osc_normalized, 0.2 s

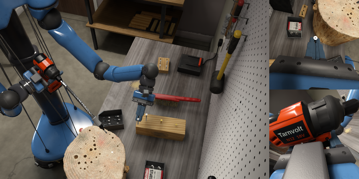R 355 162 451, -42 91 1, 76 36 -55, 65. L 643 432 258, 54 -51 -67, -68 -73 1, 4. Base. Camera 1134 203 1214, -55 24 -80, 42 91 -2

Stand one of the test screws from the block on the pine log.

[0.000, 0.000, 0.000, 0.000, 0.000, 0.000, -0.35, 0.092, -0.263, 0.054, 0.014, -0.002, -0.086, 1.00, 0.000, 0.000, 0.000]
